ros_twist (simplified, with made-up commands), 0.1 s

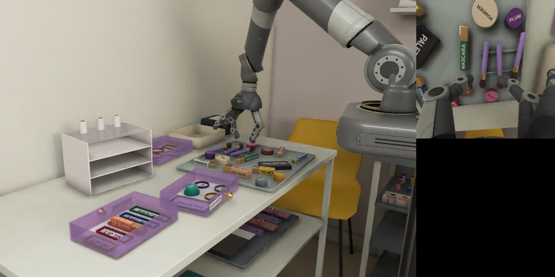R 536 -291 81, 4 3 -100, 95 -31 3, 52, tips 0 -39 176, 30 124 157, 0 36 178, -30 124 157. Base. Camera 91 1086 460, 38 -88 -26, -92 -40 1

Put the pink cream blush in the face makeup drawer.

twist: {linear: {x: -0.012, y: -0.223, z: -0.008}, angular: {x: -0.07, y: 0.06, z: -0.87}}
gripper: {position: 0.052}
thumb: {thumb_x: 0.000, thumb_y: 0.000, thumb_z: 0.000}
index: {index_x: 0.000, index_y: 0.000, index_z: 0.000}
middle: {middle_x: 0.000, middle_y: 0.000, middle_z: 0.000}
ring: {ring_x: 0.000, ring_y: 0.000, ring_z: 0.000}
cmd_vel: {linear: {x: 0.000, y: 0.000}, angular: {z: 0.00}}
